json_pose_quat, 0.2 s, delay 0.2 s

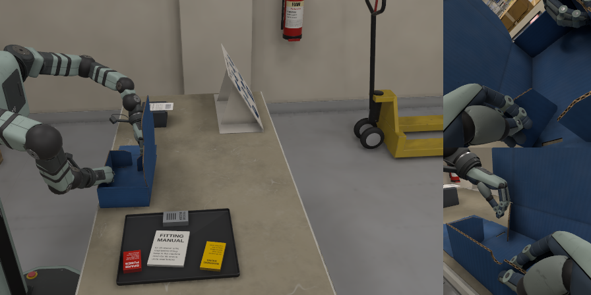R 379 -29 59, -17 72 -67, 95 29 7, 0, tips 18 37 103, 17 46 104, 7 45 105, -10 39 101. L 500 120 60, 4 -20 -98, -46 86 -19, 0, tips 12 -50 101, 19 -43 103, 3 -37 102, -10 -42 102. Base. Camera 748 -1431 975, 3 86 -50, 100 -4 -1
{"right": {"position": [0.379, -0.029, 0.059], "rotation": [0.306, -0.533, -0.743, -0.266], "gripper": 0.000, "thumb": [0.018, 0.037, 0.103], "index": [0.017, 0.046, 0.104], "middle": [0.007, 0.045, 0.105], "ring": [-0.010, 0.039, 0.101]}, "left": {"position": [0.500, 0.120, 0.060], "rotation": [0.004, 0.240, -0.966, 0.101], "gripper": 0.000, "thumb": [0.012, -0.050, 0.101], "index": [0.019, -0.043, 0.103], "middle": [0.003, -0.037, 0.102], "ring": [-0.010, -0.042, 0.102]}, "base": [0.000, 0.000, 0.000]}

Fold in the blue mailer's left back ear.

{"right": {"position": [0.376, -0.029, 0.051], "rotation": [0.307, -0.535, -0.744, -0.257], "thumb": [0.019, 0.071, 0.079], "index": [0.017, 0.026, 0.093], "middle": [0.004, 0.032, 0.098], "ring": [-0.009, 0.036, 0.099]}, "left": {"position": [0.469, 0.194, 0.076], "rotation": [-0.014, 0.161, -0.984, 0.080], "thumb": [0.009, -0.036, 0.105], "index": [0.020, -0.045, 0.104], "middle": [0.002, -0.041, 0.105]}, "base": [0.000, 0.000, 0.001]}
